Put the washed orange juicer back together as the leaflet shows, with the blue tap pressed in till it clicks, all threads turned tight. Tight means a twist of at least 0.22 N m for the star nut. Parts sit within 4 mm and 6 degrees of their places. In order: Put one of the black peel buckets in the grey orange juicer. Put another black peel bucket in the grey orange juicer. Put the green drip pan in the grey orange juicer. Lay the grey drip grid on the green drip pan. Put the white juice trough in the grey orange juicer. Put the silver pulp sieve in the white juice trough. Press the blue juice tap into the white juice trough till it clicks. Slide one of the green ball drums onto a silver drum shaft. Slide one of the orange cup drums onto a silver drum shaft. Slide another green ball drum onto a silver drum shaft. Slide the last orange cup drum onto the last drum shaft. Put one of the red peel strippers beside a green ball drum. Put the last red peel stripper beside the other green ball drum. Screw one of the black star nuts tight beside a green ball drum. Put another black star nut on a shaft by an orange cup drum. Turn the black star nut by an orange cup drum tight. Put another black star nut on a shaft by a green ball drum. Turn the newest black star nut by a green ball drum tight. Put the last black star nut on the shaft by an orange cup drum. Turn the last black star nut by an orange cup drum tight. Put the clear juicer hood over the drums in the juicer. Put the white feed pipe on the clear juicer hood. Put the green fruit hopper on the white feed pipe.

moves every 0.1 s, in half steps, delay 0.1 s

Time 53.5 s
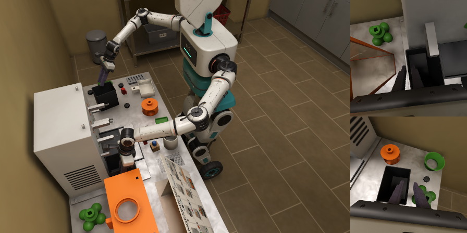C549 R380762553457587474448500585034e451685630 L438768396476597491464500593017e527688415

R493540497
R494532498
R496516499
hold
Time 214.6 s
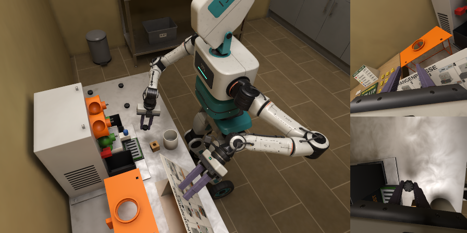C549 R457780474469594486594532509034e476728558 L510712346430550449476550583052e632687383

R488420417473504556500
R488418417473504556500
R484416417473504554500
R480416418473506556500
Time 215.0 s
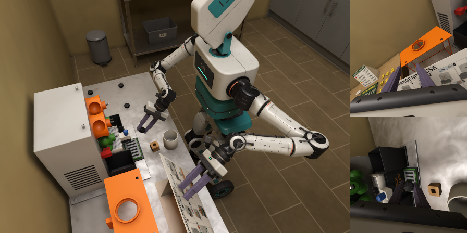C549 R455762456434569471573568496034e477729546 L510712346430550449476550583052e632687383

R474416420473506556500
R470416420473504556500
R463422427474502552500e503484446
R462432437475502548500e502482454
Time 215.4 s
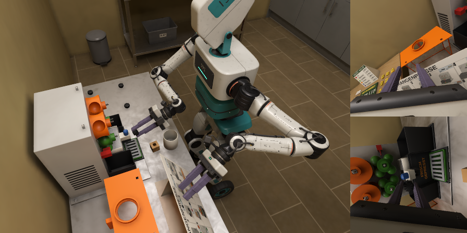C549 R448744439412529464539589477034e479727532 L510712346430550449476550583052e632687383

R460446453481502540500
R464462465484502530500
R472476479490502520500
R483486489493500512500
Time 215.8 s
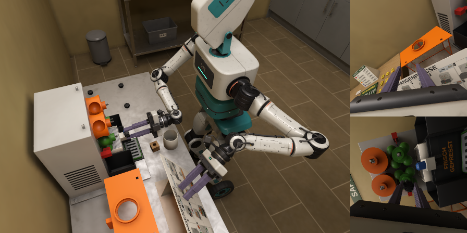C549 R441735430407503464516592465034e480725526 L510712346430550449476550583052e632687383

R493494495
hold
hold
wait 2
R491500496
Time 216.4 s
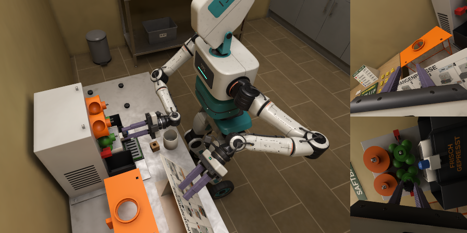C549 R440734430407500463514592464034e480725526 L510712346430550449476550583052e632687383

R482500496
R481500495
R481500495
R483498494502502501500
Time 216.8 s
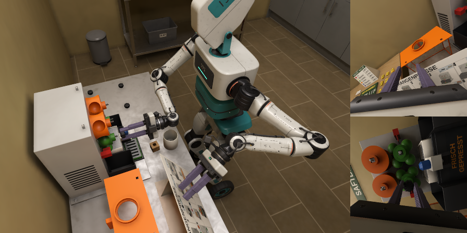C549 R436734429407500463514592464034e480724525 L510712346430550449476550583052e632687383

R489498494
R494500498500500500500
R496500500
hold
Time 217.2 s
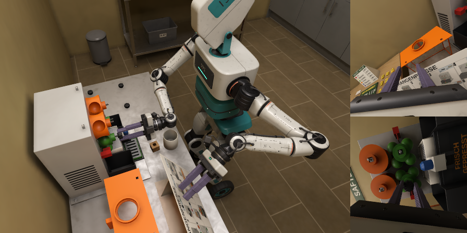C549 R434734428407500464514592465034e480724525 L510712346430550449476550583052e632687383

hold
R491500496
R481500493493500497500
R485500494459500483500e506508502
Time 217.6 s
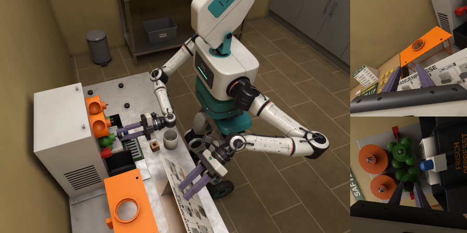C549 R433734427407500463514592464034e480723524 L510712346430550449476550583052e632687383

R494500500422500469500e517526506
R494500500405500462500
R494500500401500461500e527536508
R494500500401502461500
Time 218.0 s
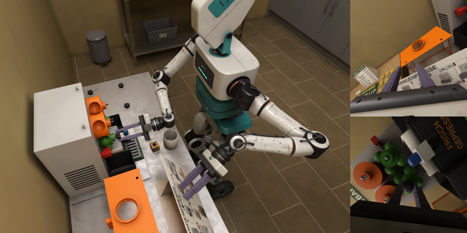C549 R432734427407501463532553421034e485730526 L510712346430550449476550583052e632687383

R494500500407502463500
R494500500442500478500e515516501
R493500502479502492500
hold
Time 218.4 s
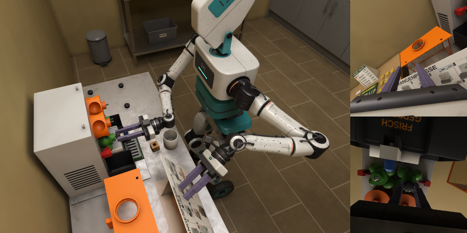C549 R432734427407500463537499407034e488734526 L510712346430550449476550583052e632687383

hold
R497500501
R500500500500500500511
hold
hold
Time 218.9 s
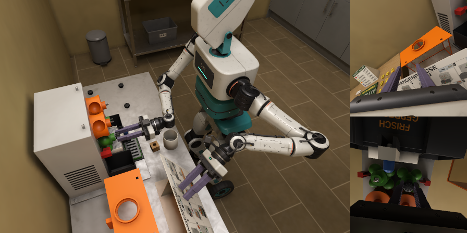C549 R432734427407500463537498407034e488735527 L510712346430550449476550583052e632687383

hold
R501502498502500501500
R504516491506500502500
R504528482511500504500
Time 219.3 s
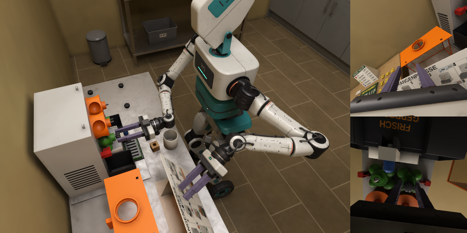C549 R432735426407500463537500407045e489735526 L510712346430550449476550583052e632687383

R506532479513500505500
R511528472513498505500
R516516463513496505500
R517500459515498506500
